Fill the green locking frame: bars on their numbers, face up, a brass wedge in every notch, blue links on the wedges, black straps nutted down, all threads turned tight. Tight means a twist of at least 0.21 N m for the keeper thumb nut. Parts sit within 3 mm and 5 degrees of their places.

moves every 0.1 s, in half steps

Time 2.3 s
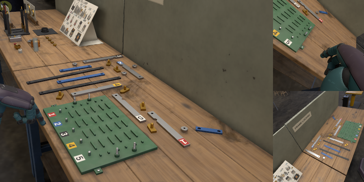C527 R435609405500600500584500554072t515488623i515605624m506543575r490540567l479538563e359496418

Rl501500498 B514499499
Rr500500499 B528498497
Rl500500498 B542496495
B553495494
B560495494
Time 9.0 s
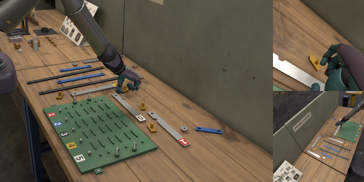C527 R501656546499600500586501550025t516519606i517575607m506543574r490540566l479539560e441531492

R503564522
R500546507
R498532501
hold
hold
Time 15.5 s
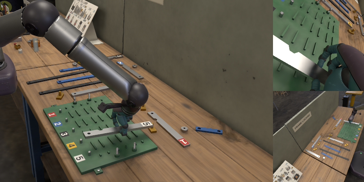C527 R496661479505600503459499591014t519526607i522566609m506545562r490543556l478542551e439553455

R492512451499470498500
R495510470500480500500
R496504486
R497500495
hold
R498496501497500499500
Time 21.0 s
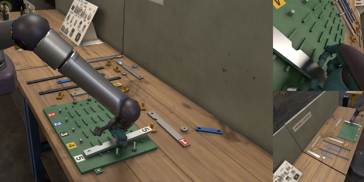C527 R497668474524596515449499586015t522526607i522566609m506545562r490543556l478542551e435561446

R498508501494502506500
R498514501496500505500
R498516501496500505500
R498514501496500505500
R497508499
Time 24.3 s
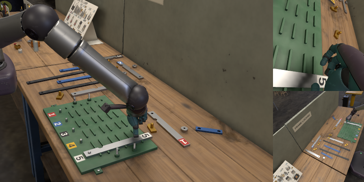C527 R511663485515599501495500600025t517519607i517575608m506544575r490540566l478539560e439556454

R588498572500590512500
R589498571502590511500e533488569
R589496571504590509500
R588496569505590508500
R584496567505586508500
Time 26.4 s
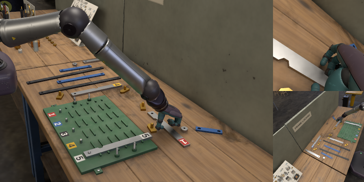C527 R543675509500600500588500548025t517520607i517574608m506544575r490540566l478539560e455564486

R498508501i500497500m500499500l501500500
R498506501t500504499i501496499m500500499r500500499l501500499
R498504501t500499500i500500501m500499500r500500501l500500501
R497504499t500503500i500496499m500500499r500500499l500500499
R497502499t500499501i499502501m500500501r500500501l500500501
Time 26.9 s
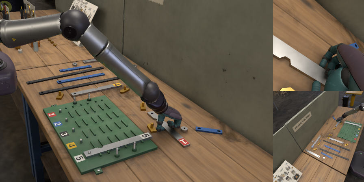C527 R543677509500600500588500548018t517523606i517570607m506543574r490540566l479539559e456565486

R497502499
Rm500500501
Rt501504500i501496501
hold
Rt501505500
Rt500500499i499500500
Rt500507497i500494497m500500498r500500498l500500498
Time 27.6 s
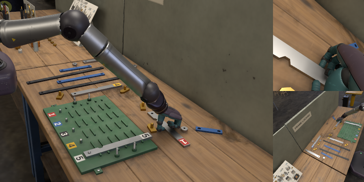C527 R543676509500600500588500548015t517525607i518567608m506543575r490540566l479539560e456566486

Rt501514495i502487494m500500497r500500497
Rt502519493i503483492m500500497l501500497
Rm500500497r500500497l501501497
Rt502519492i503482491m500500497r500500497
Rm500500497r500500497l500500498
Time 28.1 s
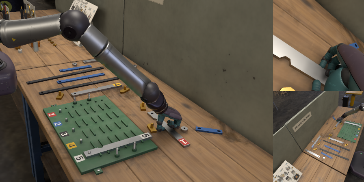C527 R543677509500600500588500548014t517526606i517566607m506544570r490540562l479540556e456566486

Rm500500497r500500497l500500498
hold
Rm500500497r500501497l500501498
R498498501
R498492501m500500497r500501498l500501498
R496476501500498500500
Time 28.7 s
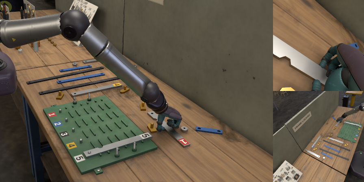C527 R543676509500600500588500548014t517526607i517566608m506544565r490541558l479541552e456565486

R494452502m500501498r499501498l500501498
R480428506499490498500
R459414515499480498500
R436418523499468498500
R419438529499460498500
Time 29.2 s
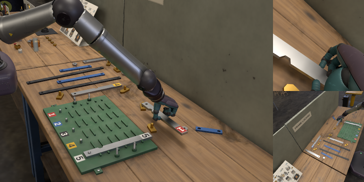C527 R537663511501600499581500559015t517526607i517566608m506545564r490542556l478542551e452554483

R408462534499454498500
R403482538500450500500
R402490536500450500500
R402494536500450500500e481480472
R402494536500450500500
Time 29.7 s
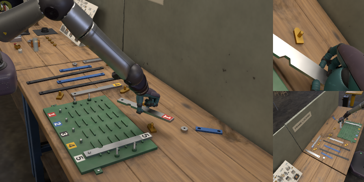C527 R517661519502600499556500583015t517526607i517566608m506545564r490542556l478542551e446547474

R400496537500450500500
R402496536499450498500
R402496536499450498500
R402494536499450498500
R402496536500450500500
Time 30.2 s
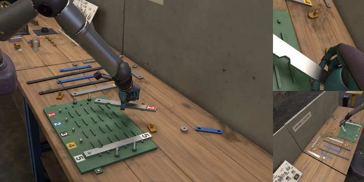C527 R497661526503600499523500597015t517526607i517566608m506545564r490542556l478542551e442543470

R402496536500450500500
R402496536500450500500
R402494536500450500500
R400494534500450500500
R400494534502450499500
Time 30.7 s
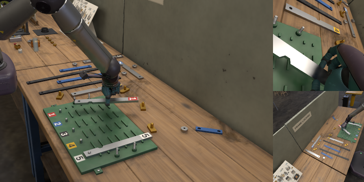C527 R477661534504600500487500599015t518526607i517566608m506545564r490542556l478542551e441541470

R402496536502450499500
R403498535502452499500
R407502533499452498500
R418508528500458500500
R435512521500468500500
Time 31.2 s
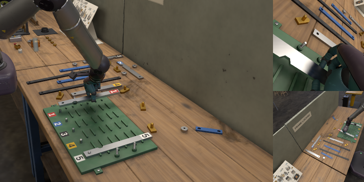C527 R459662541505600502455500589015t518526607i517566608m506545564r490542556l478542551e441540473

R459512515500480500500
R478506507500490500500
hold
hold
hold
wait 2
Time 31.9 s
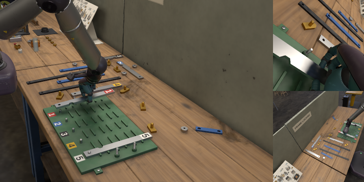C527 R455664543505600502449500586015t518526607i517566608m506545564r490542556l478542551e443541475

hold
R497496499
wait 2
R499502496
R501508494
R503512493t500519491m500501499r500501500
R502512496
R501512497
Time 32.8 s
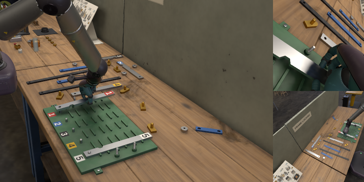C527 R456666542505600502449500586015t517526607i517566608m506545563r490542556l478542551e444543474

R499510498
R497506499
hold
hold
hold
R499488498
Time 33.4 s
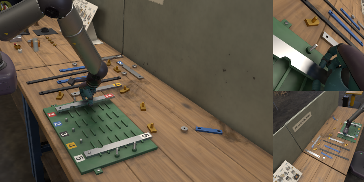C527 R456668542504600502449500586015t516526607i517566608m506546563r490543556l478542551e445545474

R497482499e494486506
R497480502e494484509
R493486507
R494498506
R496508505
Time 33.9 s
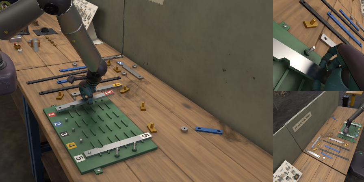C527 R455666542504600502449500586015t516526607i517566608m506546563r490543556l478542551e444543475

R498514501
R498516501
R497510499
hold
hold
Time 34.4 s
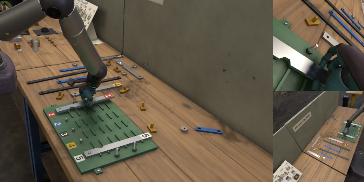C527 R455670543504600502449500586015t516526607i517566608m506546563r490543556l478542551e446546476

hold
R499494498497502502500
R501494497495504503500
R501500497493504504500
R499508498493502504500
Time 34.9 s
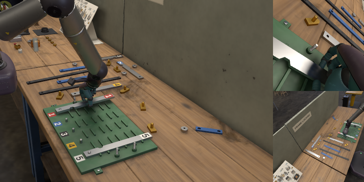C527 R455670542503600500451501587015t516526607i518566608m506546563r490543556l478542551e446545477

R500514500494500506500
R500516500496500505500
R500510500498500504500
hold
hold
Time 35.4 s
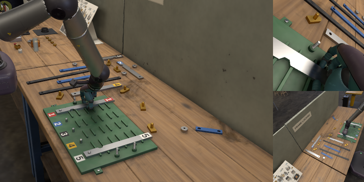C527 R455673542500600497451502587015t516526607i518566608m506546563r490543556l478542551e448547480

hold
R497500499t501510496i502490495
Rt500501500i500499500
Rt500498500i500502500
Rt499496500i499505500
Rt499493499i499508500m500499503r500499502l500499501
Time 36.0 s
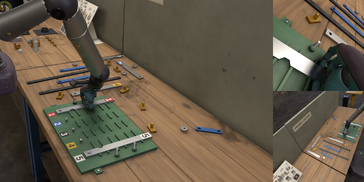C527 R455673542500600497451502587018t516524607i517568608m506546563r490543556l478542551e448547480

Rt500494499i499508499m500499506r500499504l501497503
Rt501498499l501498505
Rm500500506r500499506
Ri500499500m500500505l500500502
Rt500501500m500499505r500499505l500501503
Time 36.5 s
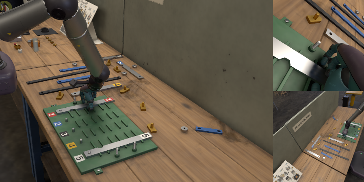C527 R455673542500600497451502587026t517520606i516576607m506544571r490541563l479539556e448547480

Ri500498500r500499503
Rr500500502l500500503
Rm500500501r500500501
hold
R499498498
R499490498
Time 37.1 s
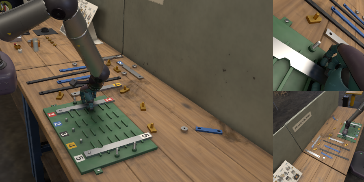C527 R455673542500600497451502587024t516520606i516574607m506544574r490540566l478539559e448547480

R499480498
R498460501
R498442501
R498430501
R497428499
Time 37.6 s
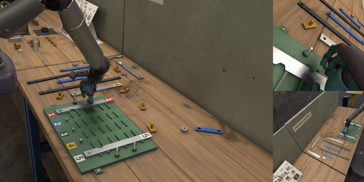C527 R455663542500600497451502587024t516520606i516574607m506544574r490540566l478539559e444541479

R497442499
R499458498
R499478498
R499488498
hold
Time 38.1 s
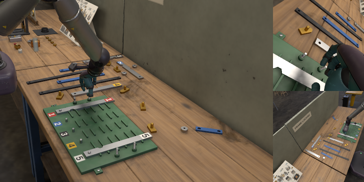C527 R455656542500600497451502587024t516520606i516574607m506544574r490540566l478539559e440534479

hold
hold
B500501500
B500507500
B501519500
B502533501
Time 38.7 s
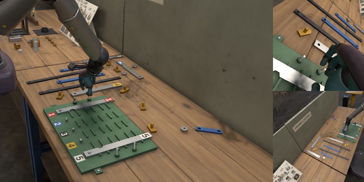C527 R454656545499600498451502587024t516520606i516574607m506544574r490540566l478539559e438534481

B503546501
B503556501
B504563501
B504566501
B504566501
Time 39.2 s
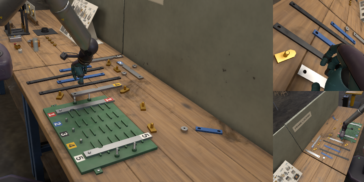C527 R439656574500600497450502587024t516520606i516574607m506544574r490540566l478539559e426534507

B504562501
B503556501
B503546501
B502534501
B501520500
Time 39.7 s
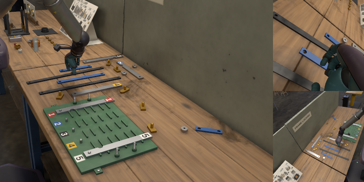C527 R428656596500600497450503587024t516520606i516574607m506544574r490540566l478539559e414534531

hold
hold
hold
R498500501
hold
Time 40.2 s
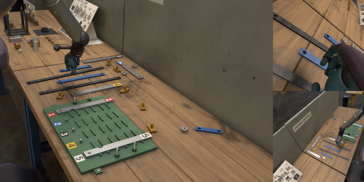C527 R428656596500600497450502587024t516520606i516574607m506544574r490540566l478539559e413534533

hold
hold
hold
R501490509t500499500i500501500
R505482523501500497500
R512478547504500495500
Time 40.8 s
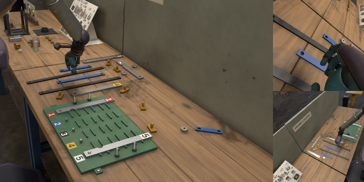C527 R429655598500600497450502587025t516520606i516575607m506544574r490540566l478539559e413534533

R518484572504500492500
R527492599506500491500
R533496620508500490500
R537498633508498487500
R538498638508498487500
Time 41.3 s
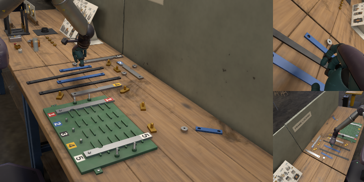C527 R436653620507600502450502586025t516520606i516575607m506544574r490540566l478539559e417537544

R539498640508500487500
R538498638508500487500
R538498638510500486500
R538498638510500486500
R538500638510500486500
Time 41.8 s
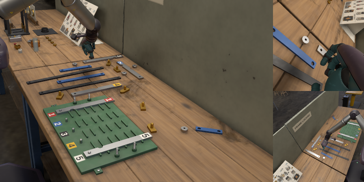C527 R444653647515599507450501586025t516520606i516575607m506544574r490540566l478539559e422544562

R539500640508500487500
R541502638508498487500
R539508640510498486500
R538522635510500486500
R538534631510500486500
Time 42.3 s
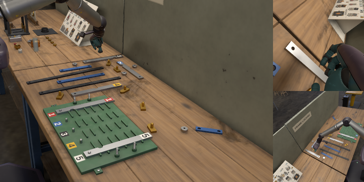C527 R454655679524596513449501586025t516520606i516575607m506544574r490540566l478539559e422556583

R534546617508500487500
R529550598508500490500
R519542569504500492500
R513530542504500495500
R508514519
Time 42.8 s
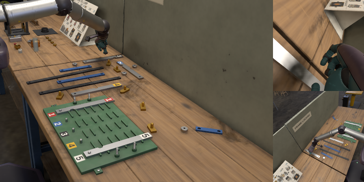C527 R459664697529594517449500586025t516520606i516575607m506544574r490540566l478539559e419573599

R503506505
hold
R499500498
hold
hold
R499512496
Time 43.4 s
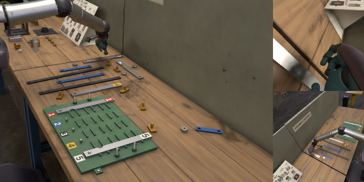C527 R459665697529594517449500586025t516520606i516575607m506544574r490540566l478539559e419575600

R499530496
R499550496
R501558497
R499552496
R501538497
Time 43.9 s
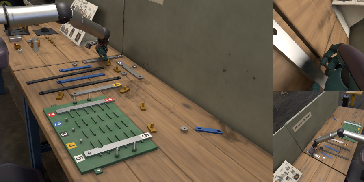C527 R460675697529594517449500586025t516520606i516575607m506544574r490540566l478539559e419582601

R499520498
R499508498
Ri500500501
Rt500504500i500496501
hold
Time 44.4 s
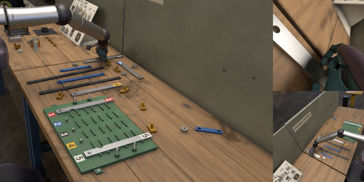C527 R460676697529594518449500586023t516521606i517573607m506544574r490540566l478539559e419585601

Rt501504500
Ri501496501
Rt500498500i500496501
hold
Ri501496501
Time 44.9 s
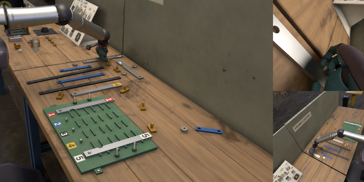C527 R460676697529594518449500586020t516521606i517569607m506544574r490540566l478539559e419585601

Ri500496501
Ri500496501
Ri500496501
Ri500500501
Rt501507499i501494498m500500499r500500499l501500499
Rt501514496i502488494m500500497r500500497l501500497
Rt502519494i503484492
